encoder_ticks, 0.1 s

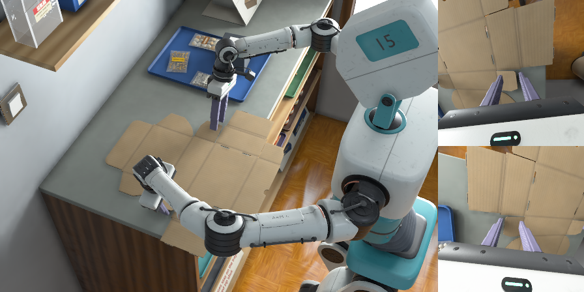R joints 88 23 -93 62 -76 76 -145, 583 -94 889, -1 28 -96, -5 96 28, 46. L joints 99 42 -112 70 -63 70 -156, 566 251 887, 1 -28 -96, -5 96 -28, 46. Torso joints 341. Base. Camera -15 1031 2309, 30 -56 -77, -89 -46 -1
3054,2306,989,2757,1180,2917,395,46,3174,2526,772,2850,1336,2844,277,46,341,0,0,2048

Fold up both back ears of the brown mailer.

3024,2302,1006,2726,1194,2892,358,46,3138,2523,792,2821,1358,2823,241,46,342,0,0,2048
